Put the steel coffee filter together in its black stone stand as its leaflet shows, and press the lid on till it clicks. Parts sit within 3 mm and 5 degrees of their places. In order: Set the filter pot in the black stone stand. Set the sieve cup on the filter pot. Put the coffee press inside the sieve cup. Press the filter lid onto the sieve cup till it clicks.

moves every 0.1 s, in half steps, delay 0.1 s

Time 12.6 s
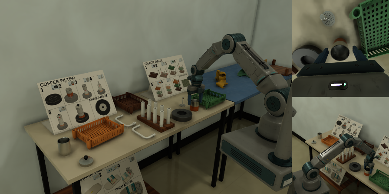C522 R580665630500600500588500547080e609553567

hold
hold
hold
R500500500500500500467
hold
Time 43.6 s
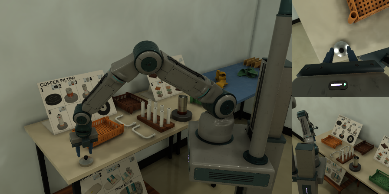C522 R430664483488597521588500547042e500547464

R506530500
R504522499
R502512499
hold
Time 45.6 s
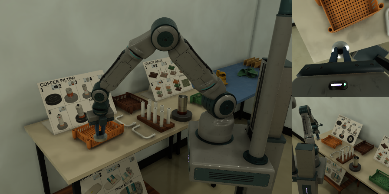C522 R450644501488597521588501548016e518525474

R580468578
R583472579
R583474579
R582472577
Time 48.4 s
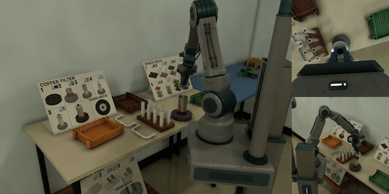C522 R555621603488597521588500548016e557512520

R500508500
hold
hold
hold
R501512497
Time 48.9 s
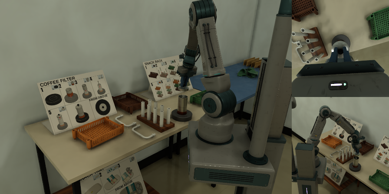C522 R555623603489597522588500548016e557512521

R501526497
R501538497
R500540500
R499540498
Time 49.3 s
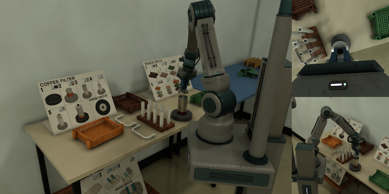C522 R555629603489597522588500548016e556514525

R499536498
R500528500
R500520500
R500510500
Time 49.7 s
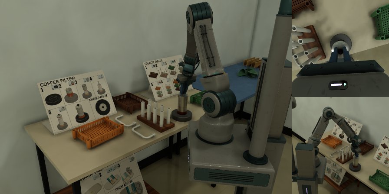C522 R555635603489597522588500548016e555516529

hold
hold
R500508500
R500518500
R502522499
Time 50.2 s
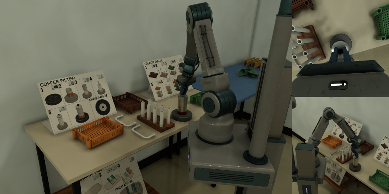C522 R555637603489597522588500548016e555516530

R500520500
R499510498
R499502498
R499498498
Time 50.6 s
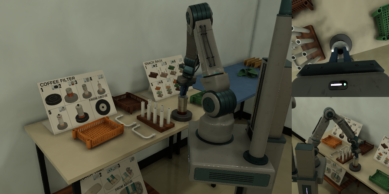C522 R555637603488597522588500548016e555516530

hold
hold
R500500500500500500524
hold
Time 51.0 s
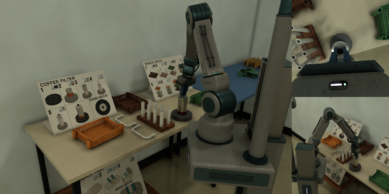C522 R555637603489597522588500548021e555516530

hold
hold
R500494500
R500470500
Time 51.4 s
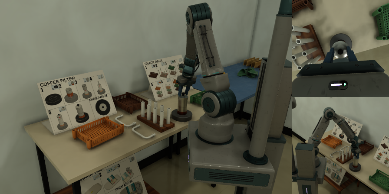C522 R555637603489597522588500548040e555516530

R501442497
R507428483
R511430464
R518448437
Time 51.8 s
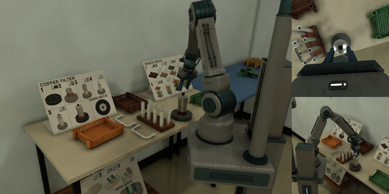C522 R556624600488597522588500548040e559511519

R524468416
R527482412
R524488422
R518492437
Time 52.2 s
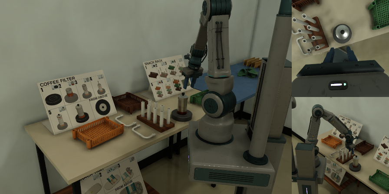C522 R561619583488597522588500548040e571506503

R515494452
R508496474
hold
hold
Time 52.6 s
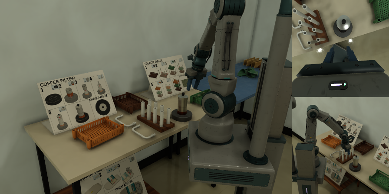C522 R563618577488597522588500548040e577505497

hold
R502500499
hold
hold
R500502500
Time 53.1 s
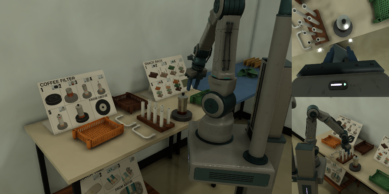C522 R563618577488597522588500548040e577505497

hold
hold
hold
hold
